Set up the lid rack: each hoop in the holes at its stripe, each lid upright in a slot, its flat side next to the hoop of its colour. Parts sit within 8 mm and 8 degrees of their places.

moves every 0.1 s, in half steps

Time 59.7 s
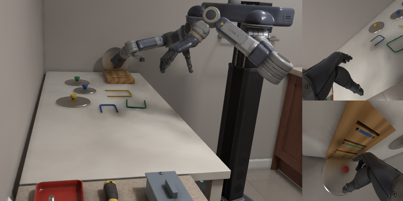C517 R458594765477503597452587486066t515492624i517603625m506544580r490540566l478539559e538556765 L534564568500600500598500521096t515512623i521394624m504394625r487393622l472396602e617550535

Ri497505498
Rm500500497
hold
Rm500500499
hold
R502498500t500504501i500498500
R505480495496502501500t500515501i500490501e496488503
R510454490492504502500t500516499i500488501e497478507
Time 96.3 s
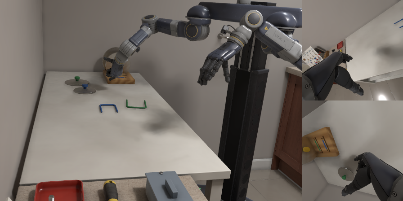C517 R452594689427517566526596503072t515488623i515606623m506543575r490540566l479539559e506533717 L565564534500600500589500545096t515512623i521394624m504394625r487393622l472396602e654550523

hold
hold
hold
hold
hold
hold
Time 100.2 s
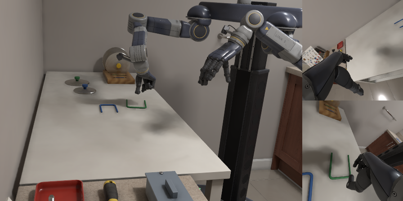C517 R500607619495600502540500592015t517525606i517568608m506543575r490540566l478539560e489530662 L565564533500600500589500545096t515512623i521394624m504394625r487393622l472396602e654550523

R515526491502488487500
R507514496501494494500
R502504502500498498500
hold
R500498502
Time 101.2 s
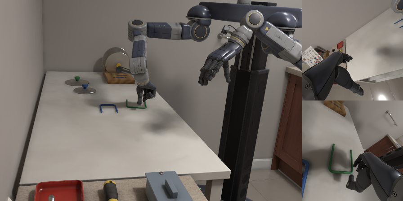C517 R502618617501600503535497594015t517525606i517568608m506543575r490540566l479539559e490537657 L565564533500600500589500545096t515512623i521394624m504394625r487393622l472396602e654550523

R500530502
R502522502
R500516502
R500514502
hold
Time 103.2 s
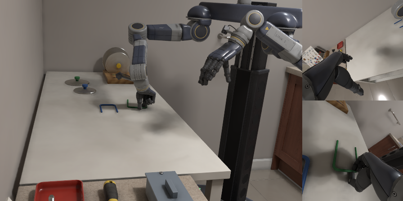C517 R502625618500600502534498594000t517535606i519555608m506543574r490540566l479539559e490541656 L565564533500600500589500545096t515512623i521394624m504394625r487393622l472396602e654550523

Rt503518489i504483488m500500497
R502498500t502516491m500500497r500500497l501500497
R502490500t502516491i504483489m500500497r500500497
R500480500m500500497r500500497l501501498
R500470502m500500497r500500497l500501498
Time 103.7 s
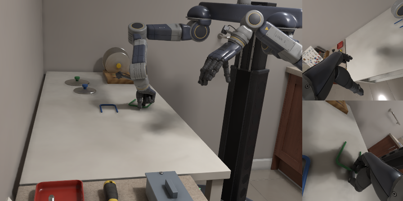C517 R502623617500600502534498594000t518538605i519554607m506543569r490540561l479539555e490540657 L565564533500600500589500545096t515512623i521394624m504394625r487393622l472396602e654550523

R503462504i504483488m500500497r500500497l500500498
R503452504m500500497l500500498e497472507
R500448502i504483487m500500497r500501498l500501498e497468507
R500452500e499472504
R502466500t501516490m500501498r500501499l500501499e498484500
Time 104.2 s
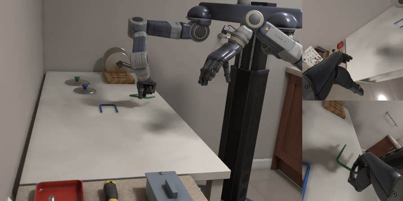C517 R502611617500600502534498594000t519538605i519553608m506543564r490541558l479541552e489533659 L565564533500600500589500545096t515512623i521394624m504394625r487393622l472396602e654550523

R502484502e500494500
Rm500501499r499501499l500501499e500500498
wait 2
Rr500502499
hold
R498500502
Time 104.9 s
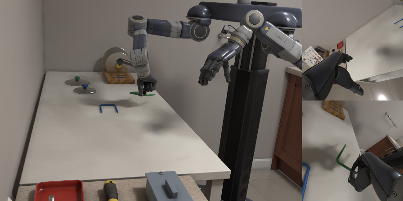C517 R502609617500600502534498594000t519538605i519553608m506545563r490543556l478542551e489532659 L565564533500600500589500545096t515512623i521394624m504394625r487393622l472396602e654550523

hold
hold
hold
R493490518501510506500
R483482536501518516500
R474476554501526524500e497470549
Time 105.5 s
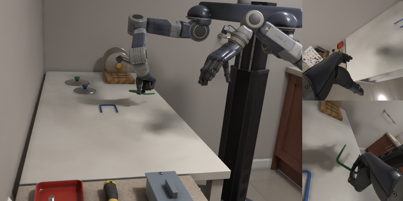C517 R500607621495600503540500591000t519538605i519553608m506545563r490543556l478542551e489530663 L565564533500600500589500545096t515512623i521394624m504394625r487393622l472396602e654550523

R466472568501534528500e500464563
R462472575502538532500e505460566
R460476577503538534500e509462567
R461480579503540534500e513466567
R461480581503540534500t500516491i504483486e517472568
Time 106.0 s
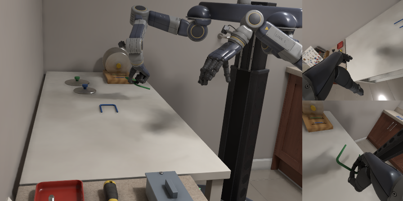C517 R488600641467594511568515572000t519538605i519553608m506545563r490543556l478542551e491520682 L565564534500600500589500545096t515512623i521394624m504394625r487393622l472396602e654550523

R461482583503540534500e520484571
R462482585503538534500e523496575
R462482585503538534500
R464484585503540534500
R466484586503540534500
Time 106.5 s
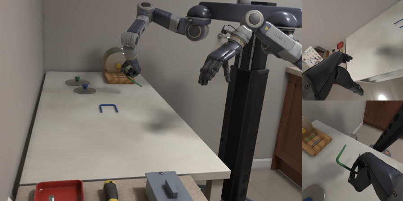C517 R476595665446579530581539544000t518538605i519553608m506545563r490543556l478542551e498516702 L565564534500600500589500545096t515512623i521394624m504394625r487393622l472396602e654550523

R466482588503538534500e536492560
R466480588503538536500e537492556
R468480588503540536500
R471480589503540534500e541496551
R473480591501538535500
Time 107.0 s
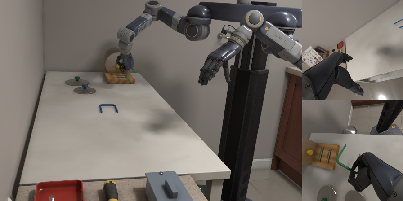C517 R466590691439558554575565514000t518538605i519553608m506545563r490543556l478542551e509514717 L565564534500600500589500545096t515512623i521394624m504394625r487393622l472396602e654550523

R473480591501538535500
R475480592503538534500
R477480590503540534500
R479482590503540534500e531494524
R481484591503538534500t500515492i504482485e529496521
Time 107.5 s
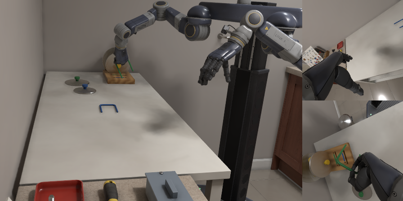C517 R459584717448538577551586491000t518538605i519553608m506545563r490543556l478542551e520513727 L565564534500600500589500545096t515512623i521394624m504394625r487393622l472396602e654550523

R483486591503538534500e526500519
R485492591503538534500e522504516
R487496588503538534500e516500511
R490502584502536532500e512508510
R490506575501532528500e508518511
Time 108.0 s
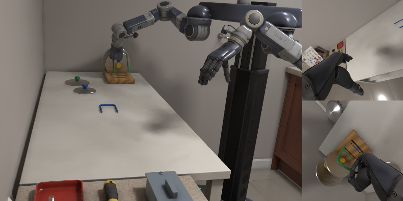C517 R455582743470523593515597481000t518538605i519553608m506545563r490543556l478542551e525514731 L565564534500600500589500545096t515512623i521394624m504394625r487393622l472396602e654550523

R494512562502522520500e506520509
R493512548500512512500e505514507
R493514536
R495512527500500502500
R499506515
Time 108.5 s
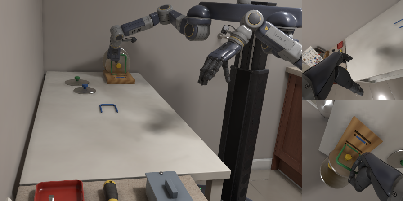C517 R453586756479520596502598480000t518538605i519553608m506545563r490543556l478542551e526519733 L565564534500600500589500545096t515512623i521394624m504394625r487393622l472396602e654550523

R503500506
hold
hold
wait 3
R504496499
R504496497
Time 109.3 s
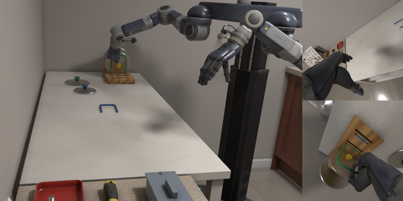C517 R453586756479520596503598481000t518538605i519553608m506545563r490543556l478542551e526519733 L565564534500600500589500545096t515512623i521394624m504394625r487393622l472396602e654550523

hold
hold
hold
R504500501i505482484
R504502501
R504506499500502502500
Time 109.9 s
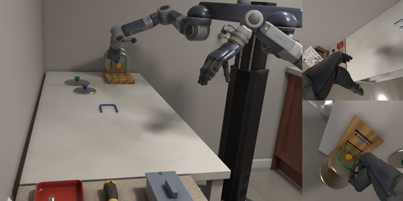C517 R454586756479520596503598481000t518538605i519553608m506545563r490543556l478542551e526519733 L565564534500600500589500545096t515512623i521394624m504394625r487393622l472396602e654550523

R506508499
R506508499500500502500
R504506499
R502506500
R502508500
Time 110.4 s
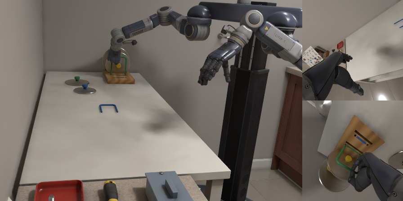C517 R454589756479519596501598481000t518538605i519553608m506545563r490543556l478542551e526520733 L565564534500600500589500545096t515512623i521394624m504394625r487393622l472396602e654550523

R502508500
R502508500
R502508502
R504508501t500514493i505482483
R504506499
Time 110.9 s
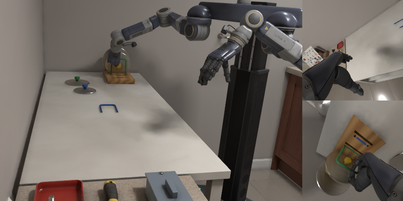C517 R454592756479519596501598481000t518537605i519553608m506545563r490543556l478542551e526522733 L565564534500600500589500545096t515512623i521394624m504394625r487393622l472396602e654550523

R504506499
R502508500
R502508500
R502506500
hold
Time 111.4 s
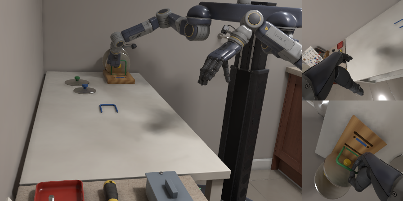C517 R454594756479519596501598481000t518537605i519553607m506545563r490543556l478542551e525524733 L565564534500600500589500545096t515512623i521394624m504394625r487393622l472396602e654550523

hold
Rt499511495i503485488
Rt500504499i501494497
Rt500499500i500501500
Rt500498500i500502500
Rt500497500i500503499
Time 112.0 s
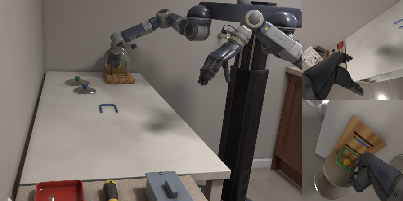C517 R454594756479519596501598481000t518535606i519555608m506545563r490543556l478542551e525524733 L565564534500600500589500545096t515512623i521394624m504394625r487393622l472396602e654550523

Rt500496500i499504500
Rt500492502i499509500m500499505r500498504l500498504
Rt500496500i499508500m500498507r500499503l500499503
Rm500498507r500498506l501498506
Rm500500506r500499504l500500503
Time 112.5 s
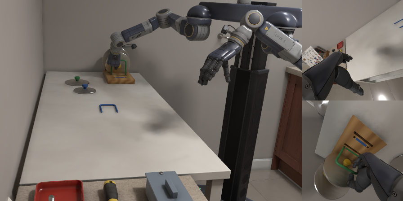C517 R454594756479519596501598481009t518529606i518564607m506542570r490541561l478540556e525524733 L565564534500600500589500545096t515512623i521394624m504394625r487393622l472396602e654550523

R504498497m500501504r500500504l500500503
R508494480m500501503r500500502l500500502
R511490461r500500502
R513484453r500500502e490486492
R513480453r500500502l501500501e492480491
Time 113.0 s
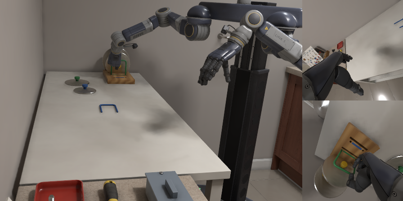C517 R456592748479519596501598481010t518529606i518565607m506543574r490541565l478540558e524522732 L565564534500600500589500545096t515512623i521394624m504394625r487393622l472396602e654550523

R509486472r500499501
R504494491r500499501
Rl500499501
hold
hold
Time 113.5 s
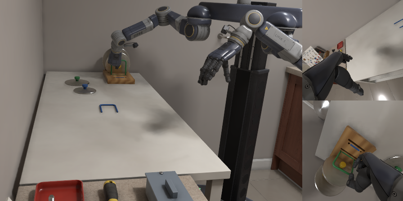C517 R456591745479519596501598481010t518529606i518565607m506543574r490540566l479539560e524520732 L565564534500600500589500545096t515512623i521394624m504394625r487393622l472396602e654550523

hold
hold
hold
hold
hold
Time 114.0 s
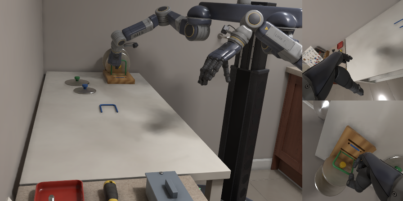C517 R456591745479519596501598481010t518529606i518565607m506543574r490540566l479539560e524520732 L565564534500600500589500545096t515512623i521394624m504394625r487393622l472396602e654550523

hold
Rt499500501i500501501
Rt500496506i499505507m499500506
Rt500485515i500518516m499503523
Rt501474517i502531516m499525543
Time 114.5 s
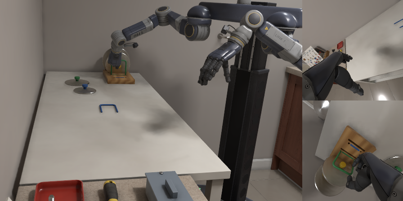C517 R456591745479519596501598481027t518519618i517578621m506544591r490540566l479539560e524520732 L565564534500600500589500545096t515512623i521394624m504394625r487393622l472396602e654550523

Rt498467510i505532507m500557542
Rt498475503i506518501m501557525
Rt497487499i504507499m502532505
Rt498495498i502503499m501513499
Rt499498499
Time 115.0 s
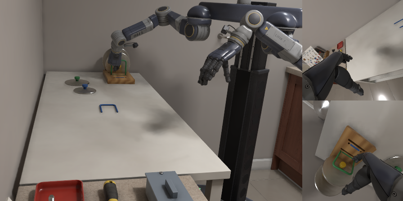C517 R456591745479519596501598481096t515489623i523605624m506604625r490540566l479539560e524520732 L565564534500600500589500545096t515512623i521394624m504394625r487393622l472396602e654550523

Rm500504500
hold
hold
R490500492491504506500t500508501i500494501m500496500
R475502485482510512500t500517501i500484501m500488500
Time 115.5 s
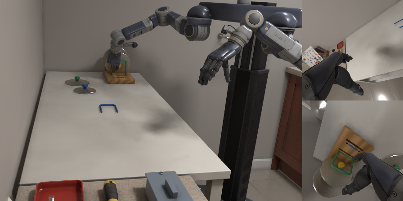C517 R454591744481523595498597476094t515493624i523601625m506604625r490540566l479539560e524521732 L565564534500600500589500545096t515512623i521394624m504394625r487393622l472396602e654550523

R461504477475516517500t500516501i500485501m500488500
R451506469467520521500t500514500i500487500m500488500
R446506466464520523500t500513500i500487500m500488500
R444508466462522524500t500507500i500489500m500488500e486522491
R444508466462522524500t500506500i500495500m500489500
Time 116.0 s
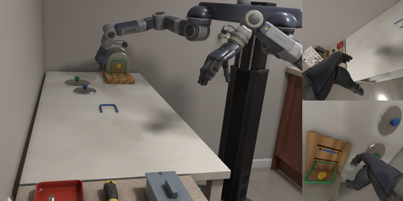C517 R440595735492550586472582450052t515513624i523579625m506583625r490540566l479539560e519527729 L565564534500600500589500545096t515512623i521394624m504394625r487393622l472396602e654550523

R444506466462522526500i500498500m500495500
R444506466460522526500t500501500i500498500m500499500
R445506468462522526500t501510499i500493499m500496499r500501498l500501498
R447508468462522526500t500503500i500498500m500497500r500500499l501500500
R447508468462522526500t500498500i500502500m500499500r500500501e487526488
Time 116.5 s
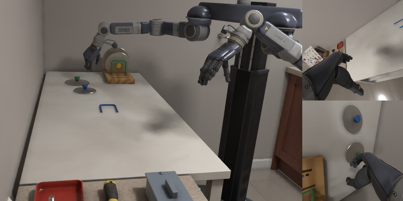C517 R424598725493577564443550435040t515520624i523575625m506577625r490540565l479539559e515536726 L565564534500600500589500545096t515512623i521394624m504394625r487393622l472396602e654550523

R447508468462520524500r500500501l500500501
R447508468462520524500
R451508471464520525500
R456508474468520523500
R465506478473516518500
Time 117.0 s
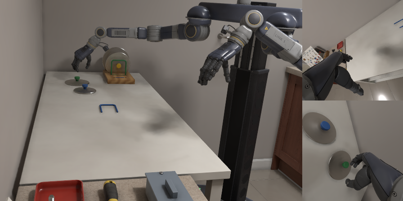C517 R409602716485592537423513437047t515516624i523578625m506578625r490540566l478539560e512545723 L565564534500600500589500545096t515512623i521394624m504394625r487393622l472396602e654550523

R472504481478512514500
R479502486484508511500
R488502490489506508500
R495500495495504505500
hold
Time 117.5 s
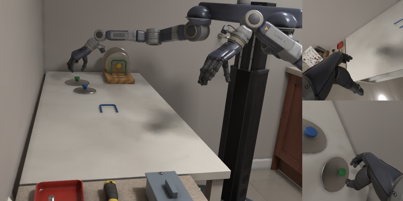C517 R405603713480594528419500442047t515516624i523578625m506578625r490540566l478539560e511550720 L565564534500600500589500545096t515512623i521394624m504394625r487393622l472396602e654550523

hold
hold
R502522498e496506493
R502546498e495520487
R502552498e497524486
R502542500500498502500e498522488
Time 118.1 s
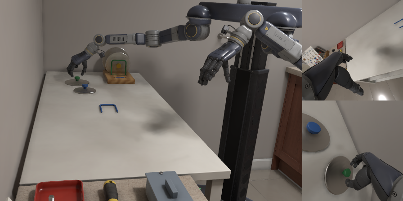C517 R404611712480594528419500442047t515516624i523578625m506578625r490540566l478539560e511553718 L565564534500600500589500545096t515512623i521394624m504394625r487393622l472396602e654550523

R502532500e498516490
R502522500
R502510500
hold
R504498501
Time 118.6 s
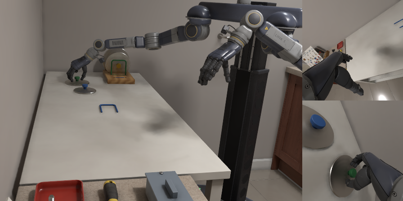C517 R404617712479594528419500441047t515516624i523578625m506578625r490540566l478539560e511556717 L565564534500600500589500545096t515512623i521394624m504394625r487393622l472396602e654550523

hold
Rt500505500i500496500m500496500
Rm500495500
Rt500505500i500496500m500495500
Rt500504500i500496500m500495500
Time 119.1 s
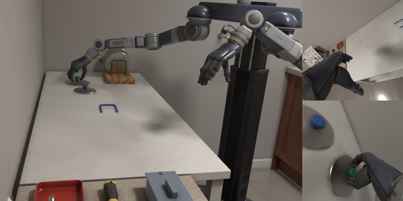C517 R404617712479594528419500441038t515520624i523574625m506573625r490540566l478539560e511556717 L565564534500600500589500545096t515512623i521394624m504394625r487393622l472396602e654550523

Rt500503500i500496500m500495500
Rt500503500i500496500m500495500
Rt500499500i500496500m500495500
Ri500496500m500495500
Ri500495500m500495500
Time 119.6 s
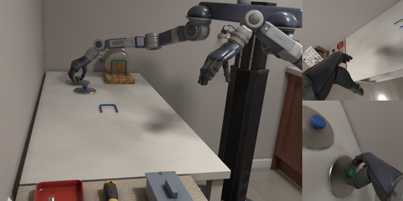C517 R404616712479594528419500441032t515521624i523570625m506565625r490540566l478539560e511556717 L565564534500600500589500545096t515512623i521394624m504394625r487393622l472396602e654550523

Ri500495500m500495500
Ri500495500m500495500
Ri500494500m500495500
Ri500493499m500495500
Ri500492499m500500499
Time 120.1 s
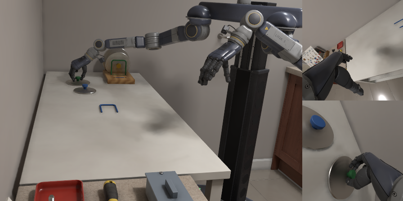C517 R404616712479594528419499441029t515518624i524566626m506558626r490540566l478539560e511556717 L565564534500600500589500545096t515512623i521394624m504394625r487393622l472396602e654550523

Ri500492499m500501499
Rm500501500
Ri500492499
Ri500492499
Ri500491499
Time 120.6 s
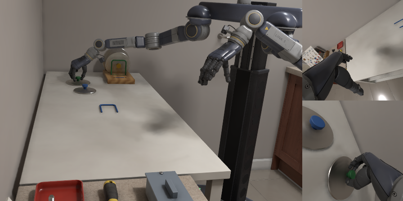C517 R404616712479594527419499441028t516517625i524562627m506559626r490540566l478539560e511556717 L565564534500600500589500545096t515512623i521394624m504394625r487393622l472396602e654550523

Ri499491499
Ri499490499
Rt499508499i499493498m500498499
Rt500515498i498491496m500494498r500500498l501500498
Rt501522496i497489495m499492497r500500497
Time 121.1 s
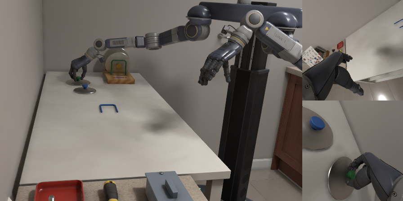C517 R404616712479594527419499441023t516519625i524555626m506558625r490540566l479539559e511556717 L565564534500600500589500545096t515512623i521394624m504394625r487393622l472396602e654550523

R502502502t501522495m499491496r500500497l501500497
R502488502t501522495m499489495r500500497
R502470502r500500497l501500497
R500448500t500514497i500495498m500491496r500500497
R502436498t499513497i500495499r500500497l500500498
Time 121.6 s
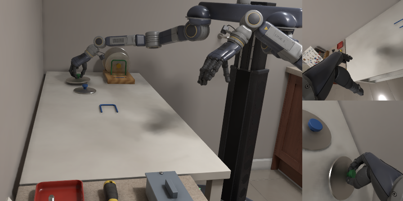C517 R404611712479594528419500441019t516522624i523553625m506558625r490540561l480539555e511553719 L565564534500600500589500545096t515512623i521394624m504394625r487393622l472396602e654550523

R504438499t499516496i499495498m500490495r500500497l500500498
R504448501t499518496i498494498m499489495l500500498
R502468500t500520495m499488494r500501498l500501498
hold
hold
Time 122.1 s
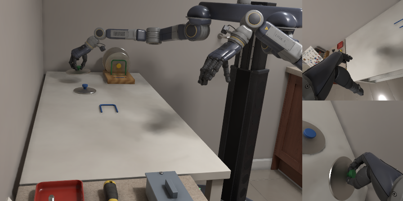C517 R404600712479594528419500441019t515522624i523553625m506558625r491541557l479540552e511548721 L565564534500600500589500545096t515512623i521394624m504394625r487393622l472396602e654550523

Rr499501499l500501499
R504492499
R504474499
R502456500m500487494r500502499e499474504
R502452502e497468505
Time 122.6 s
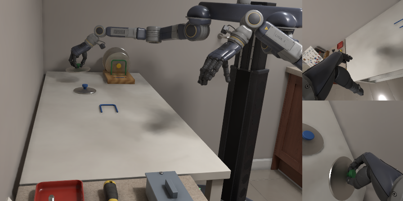C517 R404596712479594528419500441019t515522624i523554625m506558625r490542556l478541551e511546721 L565564534500600500589500545096t515512623i521394624m504394625r487393622l472396602e654550523

R504458501
R504474499
hold
hold
B500501500
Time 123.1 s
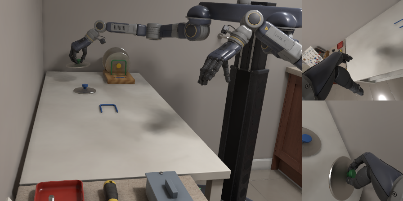C517 R404590712479594528419500441019t515522624i523554625m507559626r490543556l478541551e511542722 L565564534500600500589500545096t515512623i521394624m504394625r487393622l472396602e654550523

B499509500
Ri499494498m498486493l500501500 B499524501
B498539501
B497549501
B497551501
